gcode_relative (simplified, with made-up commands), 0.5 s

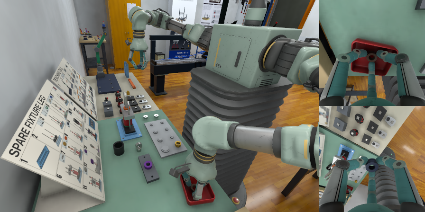R 400 -325 255, 0 0 -100, -100 1 0, 24, tips 0 -20 146, 16 10 146, -18 11 146. L 389 270 20, 0 0 -100, 49 -87 0, 29, tips 0 22 146, 19 -11 147, -20 -12 147. Base. Camera 630 490 505, -35 -79 -51, -92 38 4

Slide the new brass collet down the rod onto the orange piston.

T1 G91 G1 X0.0 Y0.0 Z0.0 A0.0 B0.0 C0.0 S8.9
T2 G91 G1 X-7.0 Y-32.4 Z50.2 A0.0 B0.0 C0.0 S30.5
T2 M100 (thumb) 0.0 1.3 0.0
T2 M100 (index) 1.3 -1.4 0.1
